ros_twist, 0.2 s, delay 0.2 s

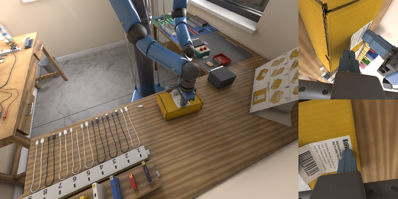R 549 -17 87, -1 0 -100, 99 -10 -1, 0. L 454 11 102, 62 -56 -55, 63 -6 77, 0. Base. Camera 898 -320 688, -59 19 -78, 38 92 -6

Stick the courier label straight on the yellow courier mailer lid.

right_twist: {linear: {x: 0.000, y: 0.000, z: 0.000}, angular: {x: 0.00, y: 0.00, z: 0.00}}
right_gripper: {position: 0.000}
left_twist: {linear: {x: -0.080, y: 0.010, z: -0.010}, angular: {x: 0.13, y: 0.04, z: 0.19}}
left_gripper: {position: 0.015}
cmd_vel: {linear: {x: 0.000, y: 0.000}, angular: {z: 0.00}}
